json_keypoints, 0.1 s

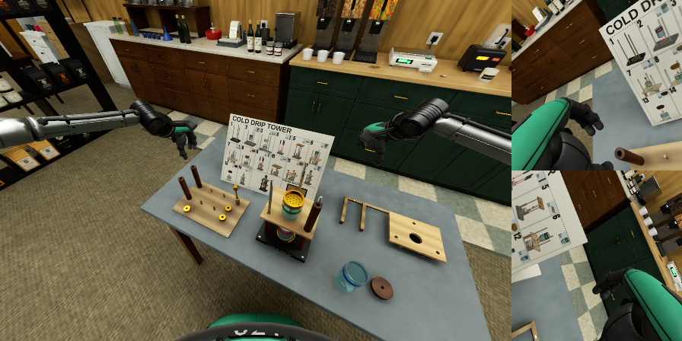R 559 -367 1001, 5 -25 -97, 99 14 1, 70, tips 15 4 124, 24 89 126, 7 89 125, -10 40 66, -21 39 59. L 621 246 959, -1 1 -100, -99 12 1, 44, tips 14 -17 125, 24 -77 126, 6 -77 126, -10 -40 66, -21 -39 59. Base. Head 0 43. Camera 103 0 1389, 70 0 -72, 0 -100 0
{"right": {"points": [553.4, -336.9, 1117.1, 514.2, -373.7, 1000.7, 603.5, -361.1, 1001.6], "thumb": [15.1, 4.1, 124.5], "index": [23.9, 89.1, 125.5], "middle": [6.8, 89.5, 125.2], "ring": [-9.6, 40.2, 65.7], "little": [-21.2, 38.9, 59.4]}, "left": {"points": [621.8, 244.9, 1078.8, 589.1, 249.7, 959.1, 652.7, 241.8, 958.6], "thumb": [14.5, -17.5, 124.6], "index": [24.0, -76.6, 125.8], "middle": [6.1, -76.6, 126.0], "ring": [-9.5, -40.3, 65.8], "little": [-21.0, -39.1, 59.4]}, "base": [0.0, 0.0, 0.000], "head": [0.002, 0.752]}

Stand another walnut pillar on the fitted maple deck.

{"right": {"points": [553.4, -337.1, 1117.0, 514.3, -373.8, 1000.6, 603.2, -361.3, 1001.5], "thumb": [15.0, 3.5, 124.5], "index": [23.9, 88.9, 125.5], "middle": [6.8, 89.6, 125.2], "little": [-20.9, 38.8, 59.2]}, "left": {"points": [626.2, 251.2, 1039.2, 594.6, 255.8, 919.2, 658.1, 248.4, 919.2], "thumb": [14.6, -17.5, 124.6], "index": [23.9, -77.1, 125.7], "ring": [-9.6, -40.8, 65.5], "little": [-21.0, -38.6, 59.8]}, "head": [-0.001, 0.750]}
